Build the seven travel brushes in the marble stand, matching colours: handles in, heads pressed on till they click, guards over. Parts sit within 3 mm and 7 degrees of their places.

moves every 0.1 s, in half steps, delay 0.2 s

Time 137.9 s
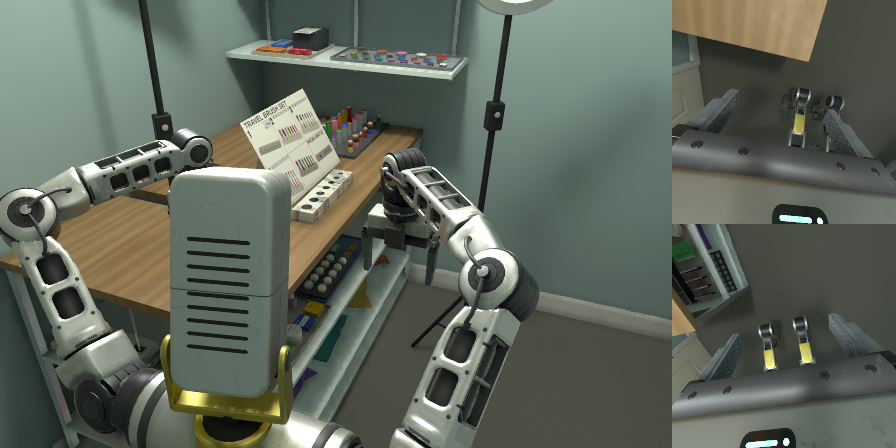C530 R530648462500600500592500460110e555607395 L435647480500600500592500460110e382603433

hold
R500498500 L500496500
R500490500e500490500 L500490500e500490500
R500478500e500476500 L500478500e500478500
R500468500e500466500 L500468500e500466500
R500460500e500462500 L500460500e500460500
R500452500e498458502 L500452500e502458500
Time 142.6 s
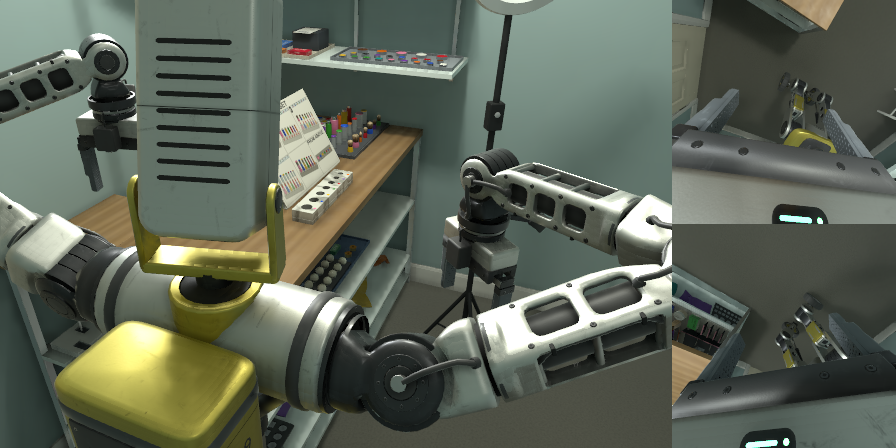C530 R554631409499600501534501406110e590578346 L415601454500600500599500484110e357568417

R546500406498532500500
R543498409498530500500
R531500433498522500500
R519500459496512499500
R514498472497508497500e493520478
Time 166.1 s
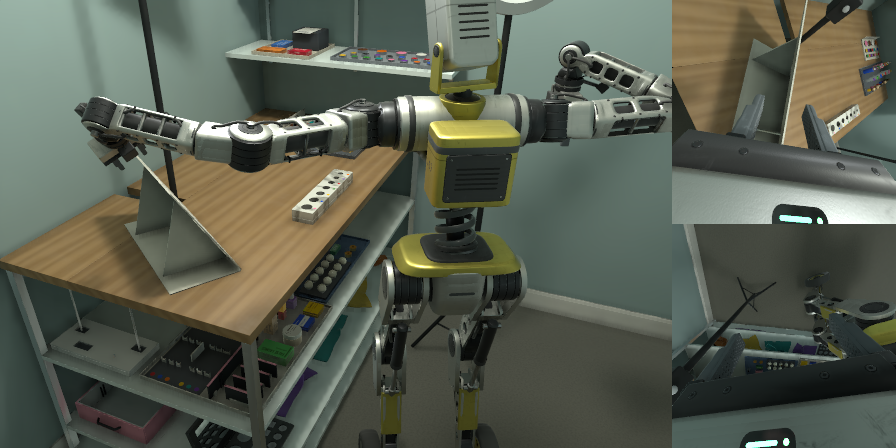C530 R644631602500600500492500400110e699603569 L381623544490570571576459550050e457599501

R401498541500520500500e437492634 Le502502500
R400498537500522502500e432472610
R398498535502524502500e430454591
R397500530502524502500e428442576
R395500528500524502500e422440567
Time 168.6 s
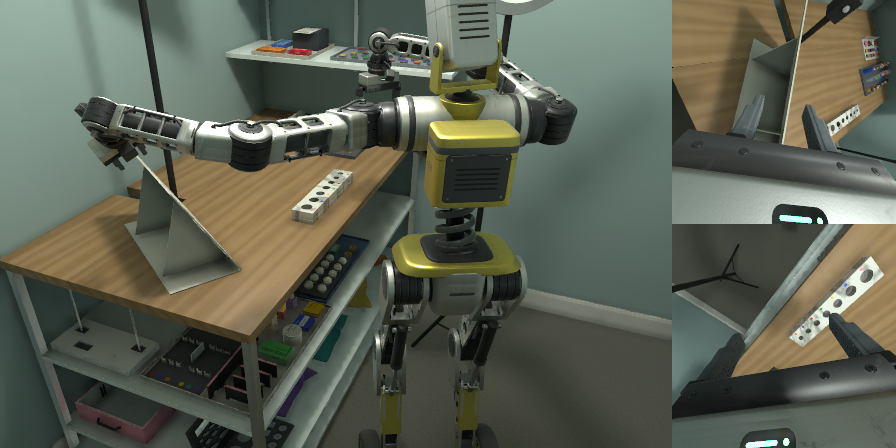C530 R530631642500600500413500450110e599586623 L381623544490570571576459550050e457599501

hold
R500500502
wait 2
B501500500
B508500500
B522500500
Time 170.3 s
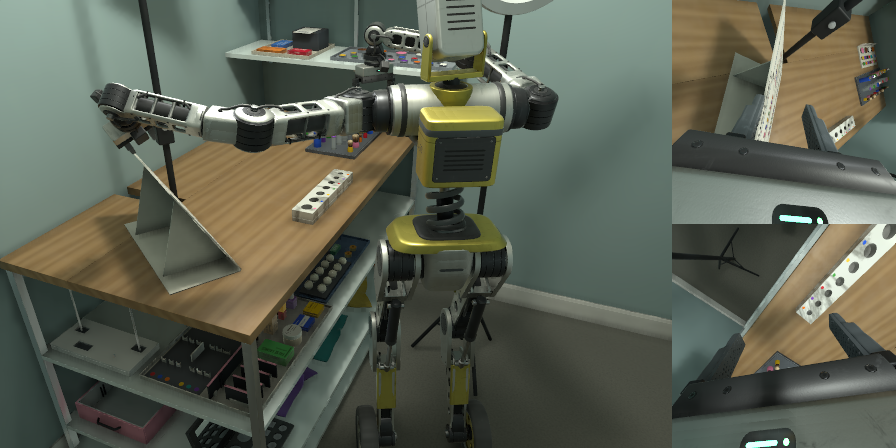C530 R528630666500600500414500449110e596586648 L380623566490570571576459551050e456599524

R498500500 L500500498 B500500532
B500500538
B501500544
L500500500 B501500550
B500500555
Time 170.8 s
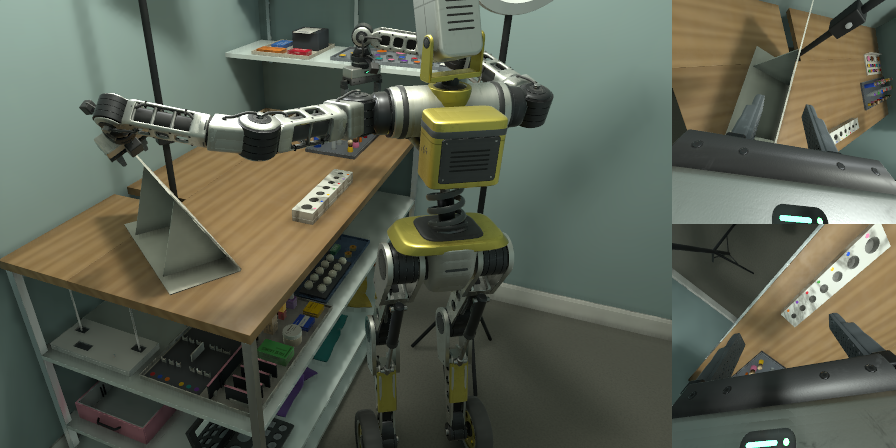C530 R515631660500600500421500439110e585586651 L381623543481570569569459560050e463599509

B500500560
L500500498 B500500565
L500500498 B500500569
B500500572
R498500498 B500500575
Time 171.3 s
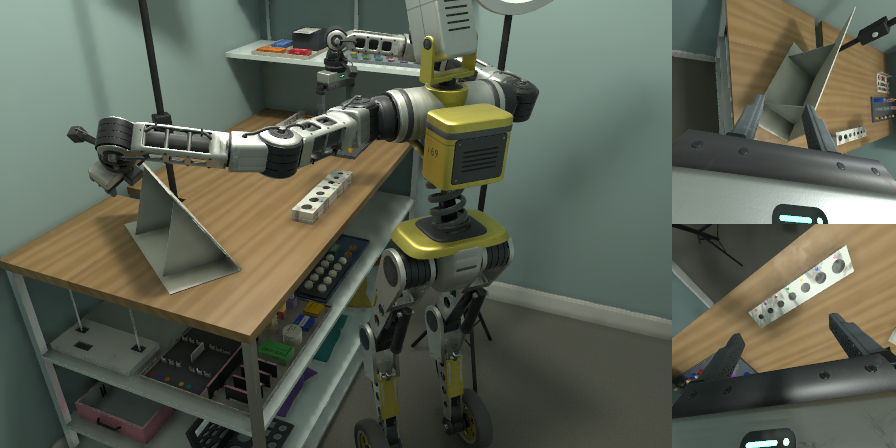C530 R495631646500600500437500423110e564586652 L390623501466570563554459574050e478599486

B500500578
B500500580
B500500581
B500500582
B500500583
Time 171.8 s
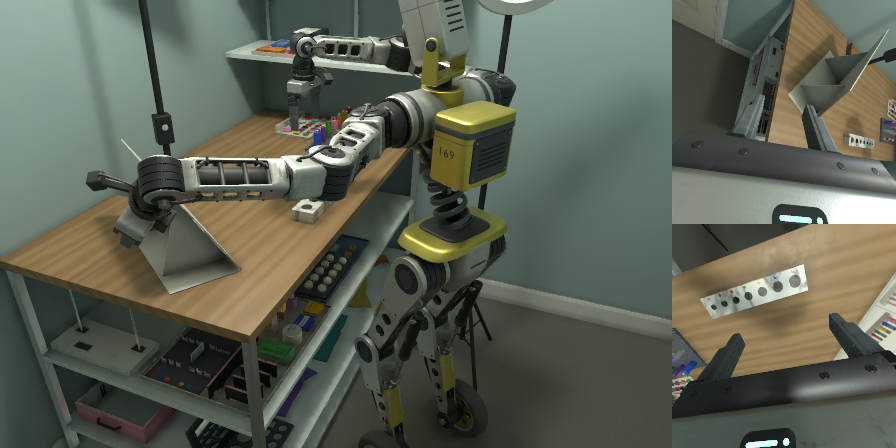C530 R474631620500600500462500407110e538586646 L417623451449570550530459586050e506599462

B500500583
B500500582
B500500581
B500500579
B500500577
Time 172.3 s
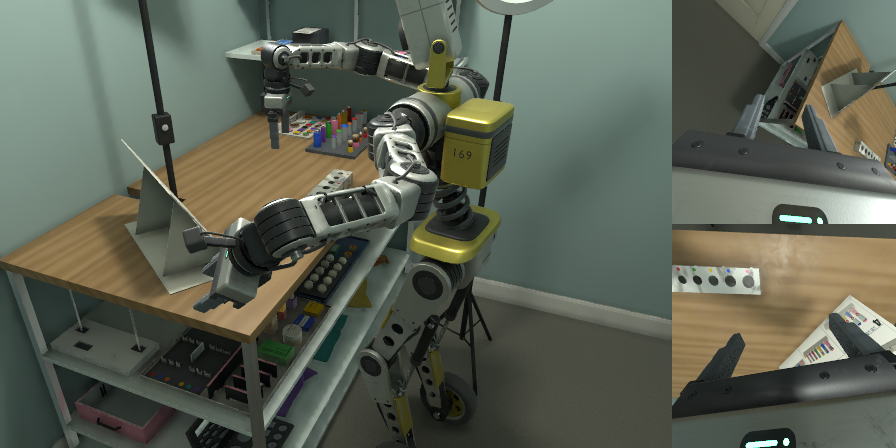C530 R461631587500600500493500400110e514586631 L460623408436570532501459591050e541599447

B500500574
B500500571
B500500567
B500500563
B500500559
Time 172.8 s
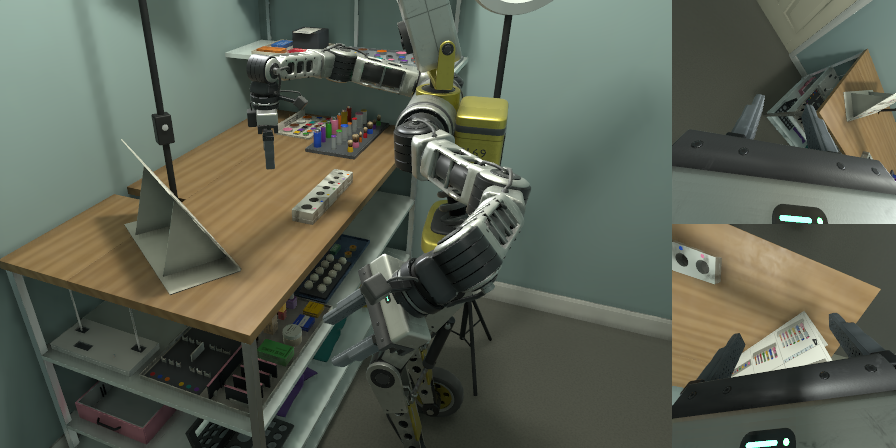C530 R459631555500600500522500402110e497586613 L509623384429570512475459588050e575599444

R500500502 B500500554
L498500500 B500500548
B500500542
B500500536
B500500529
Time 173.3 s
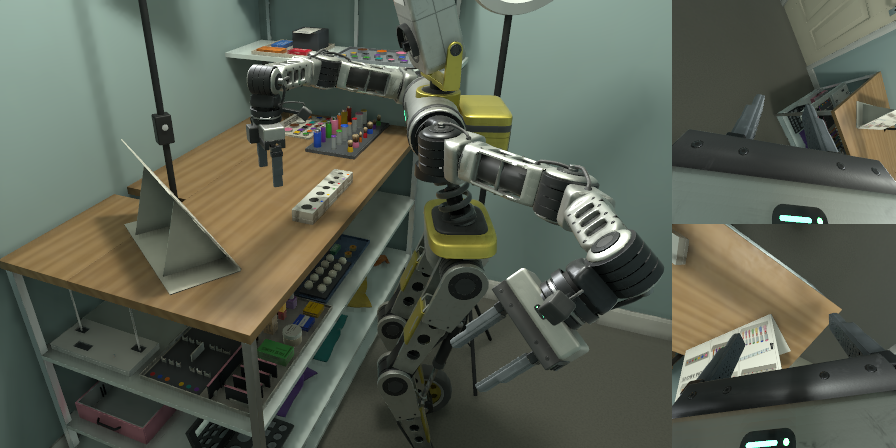C530 R464631532500600500542500409110e489586598 L548623375428570497457459581050e599599447

L498500502 B500500523
R500500502 B500500517
L498500500 B500500510
L498500500
hold
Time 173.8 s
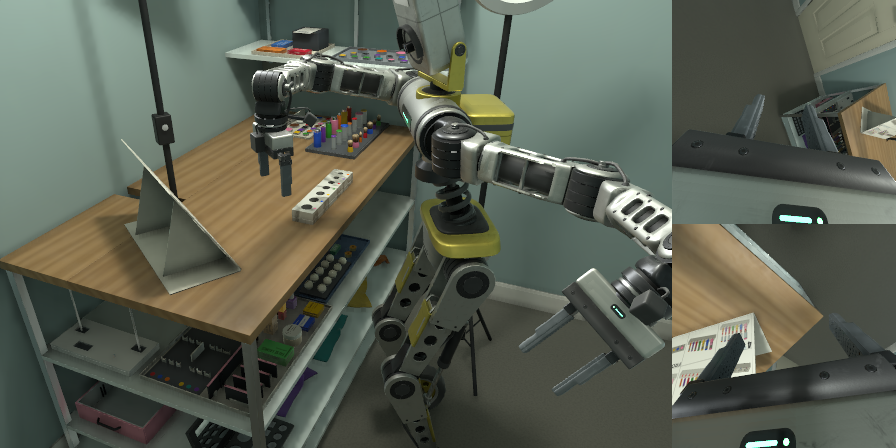C530 R467631523500600500550500413110e486586592 L565623374429570491450459576050e608599450

hold
hold
hold
R500506500 L500506500
R500520500e500518500 L500520500e500520500
R500534500e500536500 L500534500e500536500
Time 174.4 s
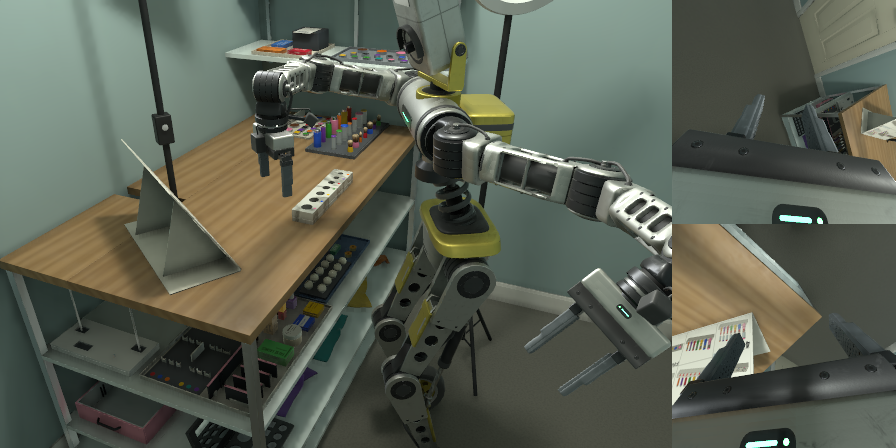C530 R467631523500600500550500413110e486587592 L565624374429570490450459576050e608599450

R500538500e500542500 L500540500e500540500
R500532500e500534498 L500532500e498534500
R500518500e502518500 L500518500
hold
hold
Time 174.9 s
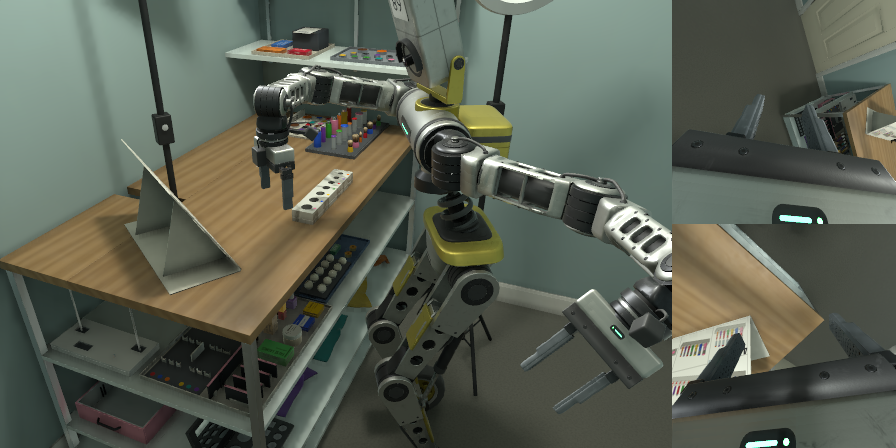C530 R467639523500600500550500413110e486595592 L566632374429570490450459576050e608608450

hold
hold
R502504517500504500500
R506506538502508502460
R510510566503514503460
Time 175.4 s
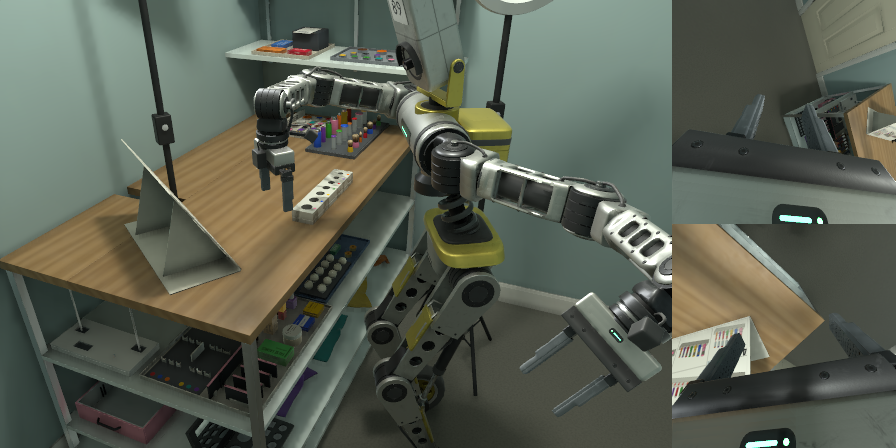C530 R467640524500600500549500413110e485595593 L565632374429570490450459576050e608608450

R513514587503520503460
R514518602503522503461
R515518608505522503500
R517516608505524503500
R517516608505524503500
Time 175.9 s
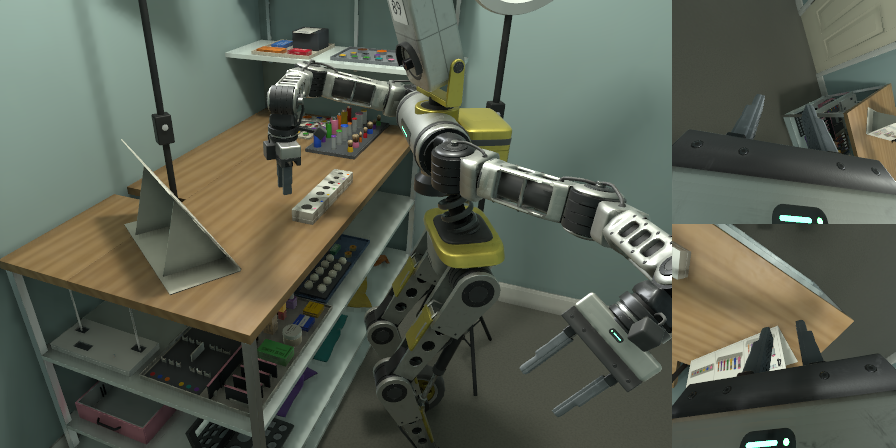C530 R470644548496600503533504406031e481595617 L565632374429570490450459576050e608608450

R517518608505524503500
R516518610505524503500
R516516610505524503500
R516516610505524503500
R517516608505524503500
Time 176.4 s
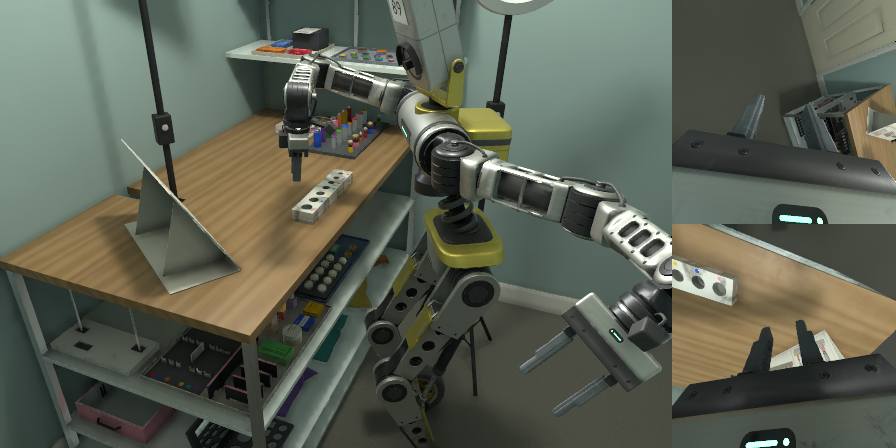C530 R475648578493599508511509401031e485597645 L565632374429570490450459576050e608608450

R517518608505524503500
R519518609505524503500
R519516609505524503500
R517516608505524503500
R517518608507524506500
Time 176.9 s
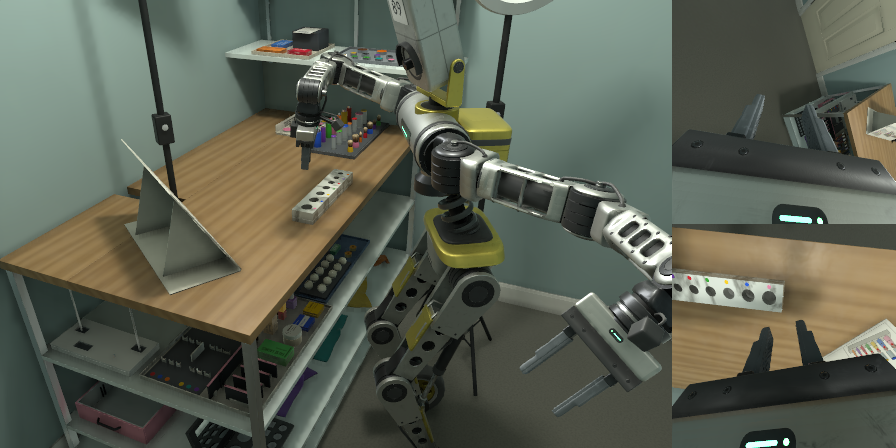C530 R480653608492599514487513402031e501602670 L565632374429570490450459576050e608608450

R517518608507524506500
R517516608505524505500
R517516608503522505500
R517516608503522507500
R517516608504522509500
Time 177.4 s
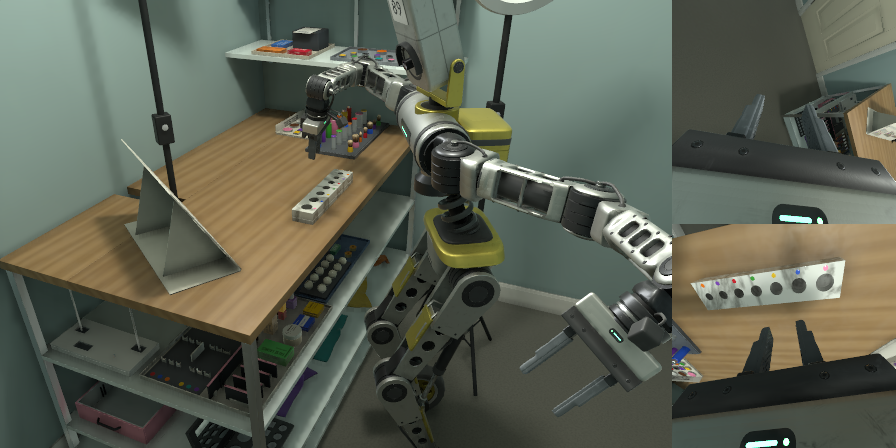C530 R484658638491598520465515408031e527609688 L565632374429570490450459576050e608608450

R515516608504522509500
R515516606504522509500
R515516606504524509500e594522501
R517516608504524509500e587524497
R517516608504522509500e575518492
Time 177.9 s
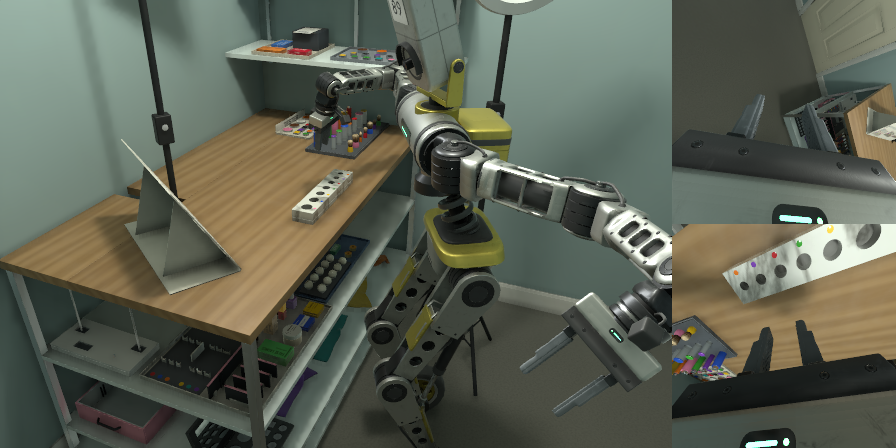C530 R488662668488596525444514418031e556615693 L565632374429570490450459576050e608608450

R517518608504522509500e566516488
R515516608502522511500
R515516608502522511500
R517518608504522509500
R515516606504524509500e524510493
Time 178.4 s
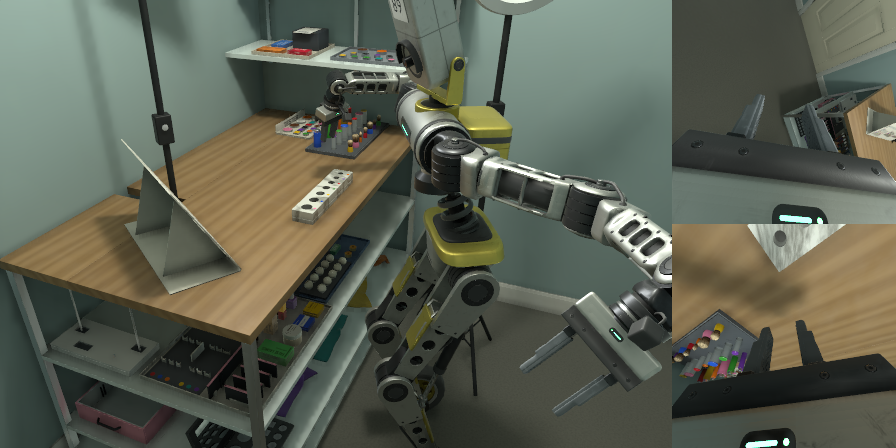C530 R493667698485594529427509432031e573619690 L565632374429570490450459576050e608608450

R517516606504524509500
R517516608504522509500
R515514608504522511500
R514514603502522511500e491506502
R514514595502520509500e487508503
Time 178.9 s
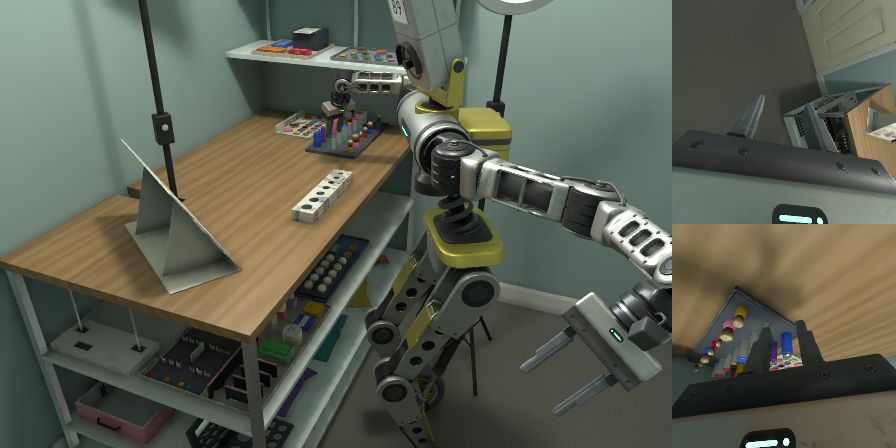C530 R497672728484592535413504450031e576620689 L565632374429570490450459576050e608608450

R509510572503514507500e485502505
R505506544503510505500e489498504
R500502520e493498503
Re496504501
hold
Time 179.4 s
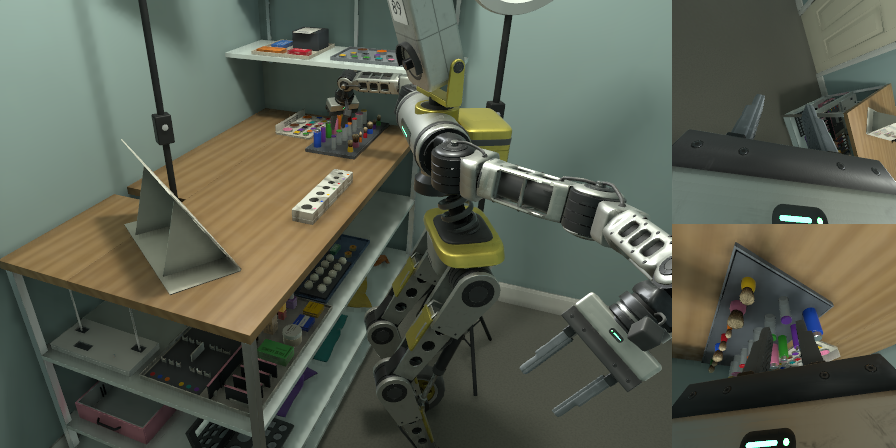C530 R500675745484591539408500461031e573621690 L565632374429570490450459576050e608608450

hold
R497516503
R493534511
R488550518
R485562521
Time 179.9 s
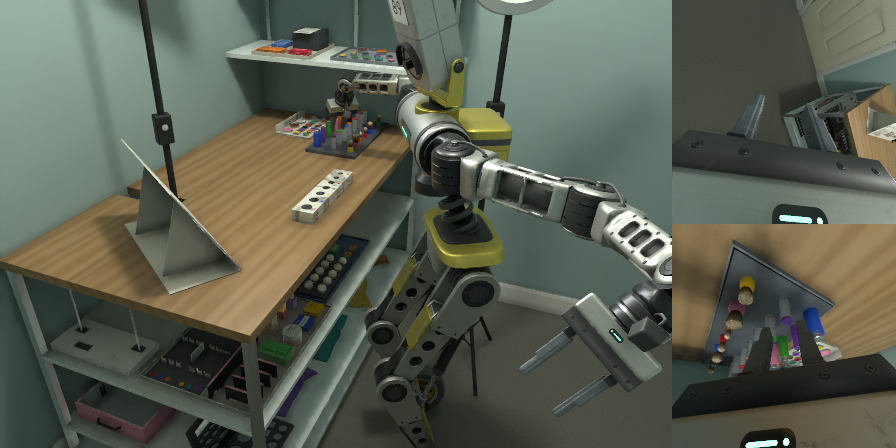C530 R499678746484591539408500461031e571621690 L565632374429570490450459576050e608608450

R488564524
R490560525
R491550521
R494536517
R496518509
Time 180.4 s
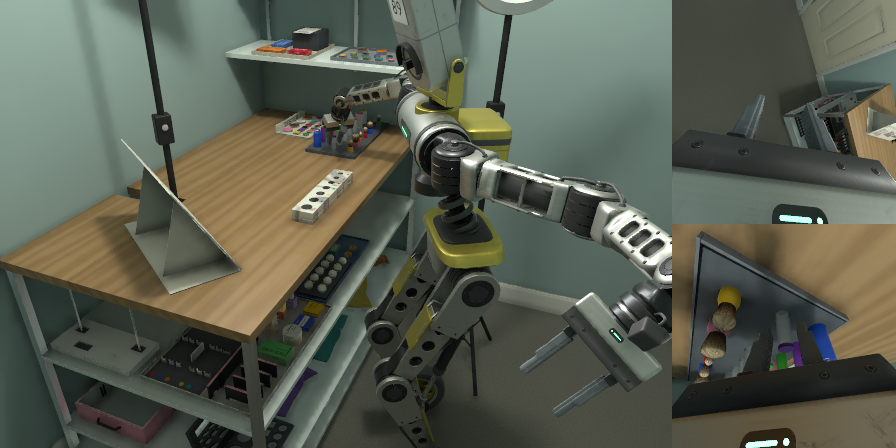C530 R496694752484591539408500461031e561619693 L565632374429570490450459576050e608608450

R500506502
R500500500
hold
R500500500500500500469
hold
hold
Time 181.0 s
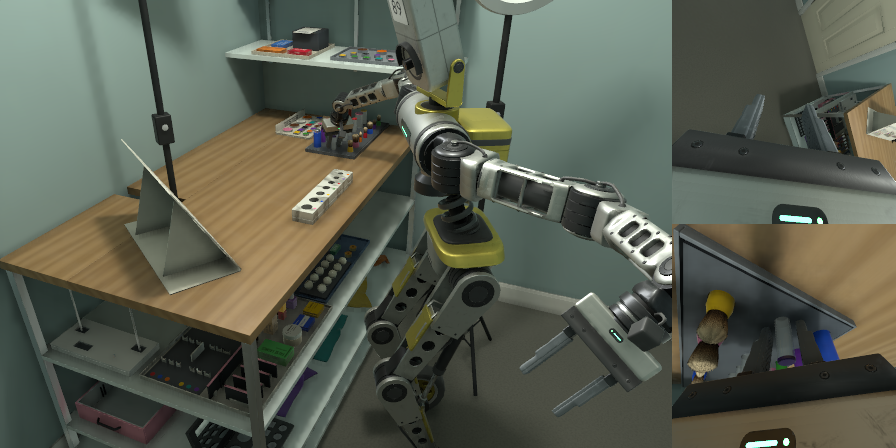C530 R496697754483591539408500461031e558619693 L565632374429570490450459576050e608608450

hold
R498500498500498500500
R491500486500496500500
R482498469500492500500
R469498448500488500500
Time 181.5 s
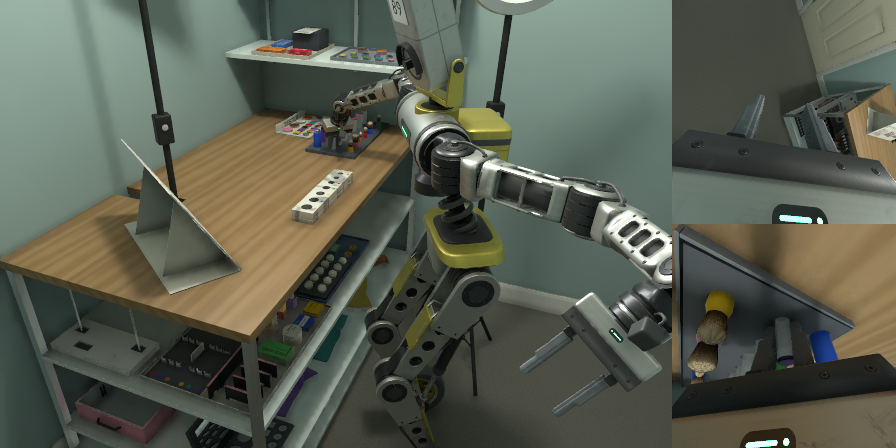C530 R495697753483590539408500460018e559619693 L565632374429570490450459576050e608608450

R461500436500486500500
R458500431498484500500
R458500431498484500500
R460500432500484500500e496506499
R460500432500484502500e494504501
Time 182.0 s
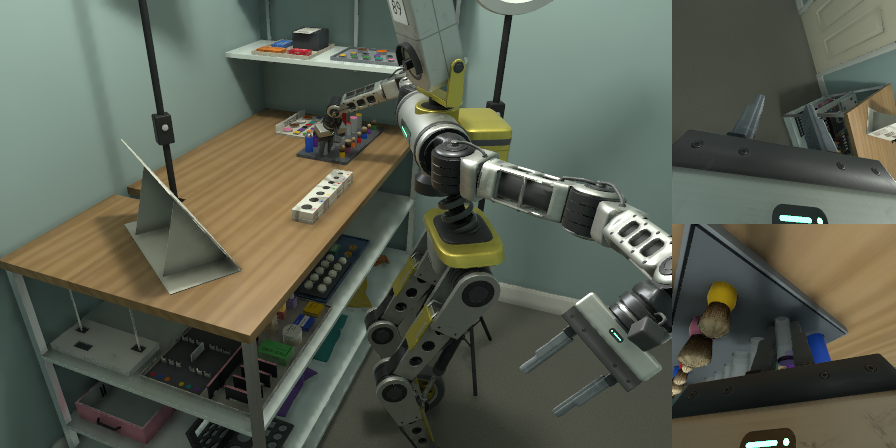C530 R485697736478591536415501448018e559618693 L565632374429570490450459576050e608608450

R458500431498484502500e487496501
R460500430498484500500e481492502
R460498432500484500500e475488503
R458498431500484500500
R458500431498484500500
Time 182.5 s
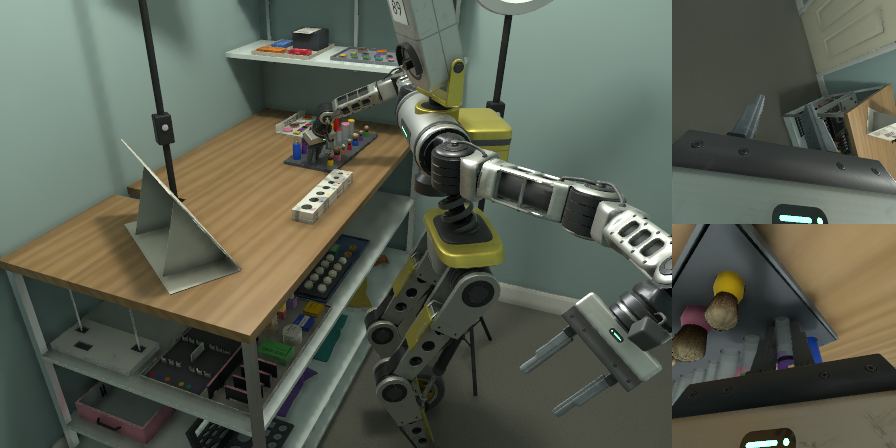C530 R474696717473590533423500436018e555617693 L565632374429570490450459576050e608608450

R460500432498484500500
R462500432500484500500
R460500430500484500500
R460500430500482502500
R463500428500482502500
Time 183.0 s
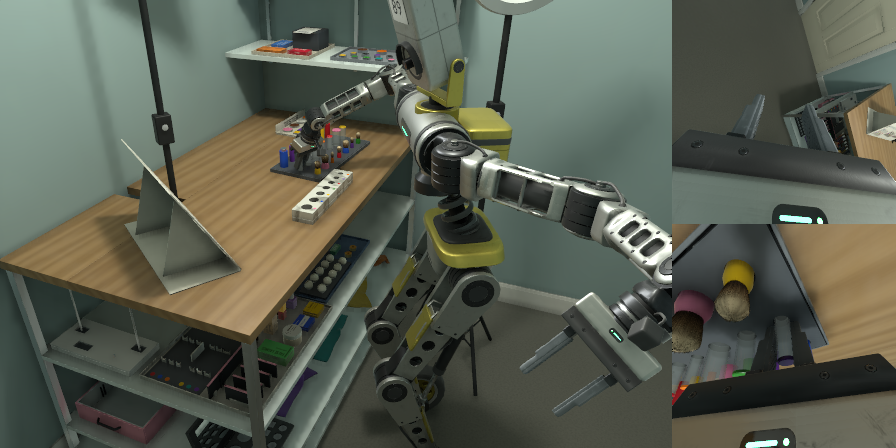C530 R463697698469591528434501425018e545615693 L565632374429570490450459576050e608608450

R465500429500482500500
R465500427498480500500
R467500429498480500500
R467500427500482500500
R467500427500482500500e450492485
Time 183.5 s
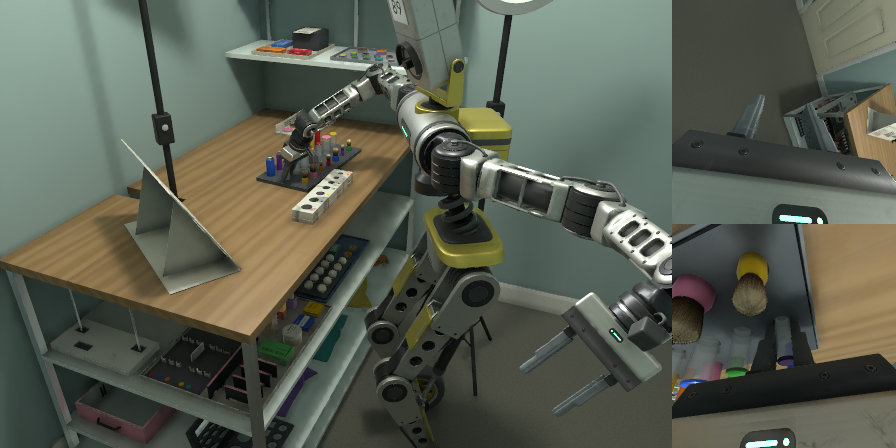C530 R454697678464591522449500414018e534615691 L565632374429570490450459576050e608608450

R467498427500480500500e451490483 Le500496500
R467498429500480500500e451492481
R467500427498480500500
R467500427498480502500
R469500428500480502500
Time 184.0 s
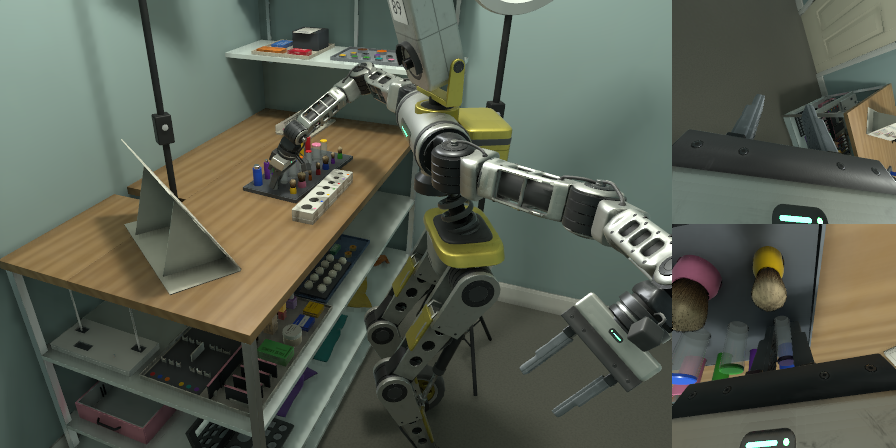C530 R445696658461591515465500406018e520613685 L565632374429570490450459576050e608608450

R469500428500482500500
R467500427500482500500e448496468 L500500500
R467500427500480500500e451496462
R469498429500480500500e455496463
R476498441498484500500
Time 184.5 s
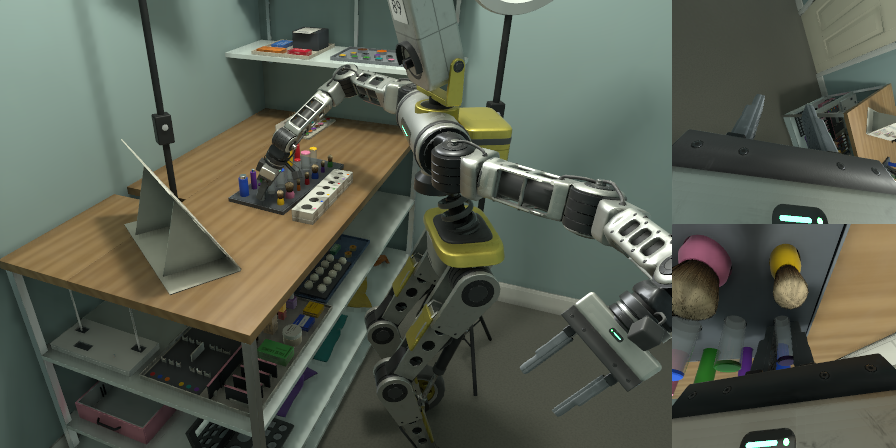C530 R436697638458591508483501401018e506613677 L565632374429570490450459576050e608608450

R482498459500490500500
R490500479500496500500
hold
hold
hold
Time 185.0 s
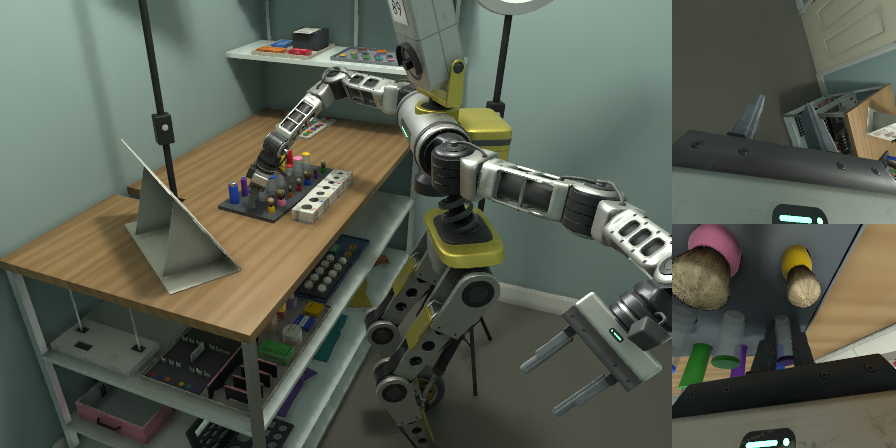C530 R432696628458591504492500400018e500613671 L565632374429570490450459576050e608608450

hold
hold
R502500502
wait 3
R500500500500500500513
hold
hold
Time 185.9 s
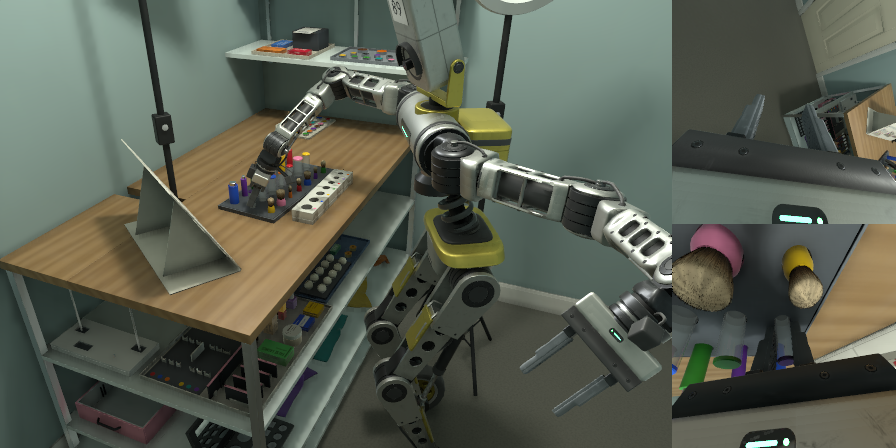C530 R432696629458591504492500400026e501613672 L565632374429570490450459576050e608608450

hold
R504494501
R510480500
R519458498
R528436496
R530424496
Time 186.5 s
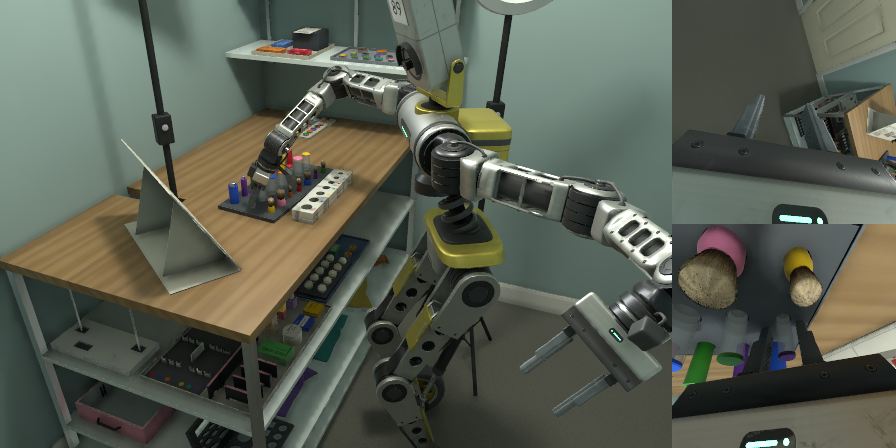C530 R434693629458591504492500400031e503611674 L565632374429570490450459576050e608608450

R523420499e527468518
R514434509500496498500e525472516
R507458524501492494500
R504482546503486488500
R503500570503478484500
